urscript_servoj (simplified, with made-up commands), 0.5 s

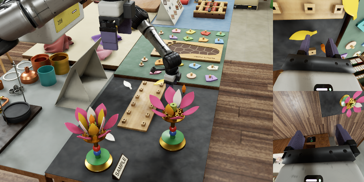R joints 111 64 -86 101 104 -110 40, 469 -388 650, 0 0 -100, 0 100 0, 94. L joints 38 37 -72 76 45 -77 35, 470 305 70, -5 23 -97, 15 97 22, 47. Torso joints 554. Base. Camera 761 -1086 975, -28 78 -55, 95 31 -5
right: servoj([1.9393, 1.1225, -1.5051, 1.7659, 1.8155, -1.9262, 0.6932])
right: rq_move(0)
left: servoj([0.6580, 0.6435, -1.2544, 1.3297, 0.7785, -1.3440, 0.6121])
left: rq_move(127)
set_torso([0.554])
set_base([0.000, 0.000, 0.0000])

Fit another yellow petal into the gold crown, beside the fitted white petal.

right: servoj([1.9401, 1.1228, -1.5046, 1.7655, 1.8163, -1.9272, 0.6929])
left: servoj([0.7957, 0.4533, -1.5380, 1.1533, 0.7082, -1.5602, 0.1191])
set_base([0.000, 0.000, 0.0001])
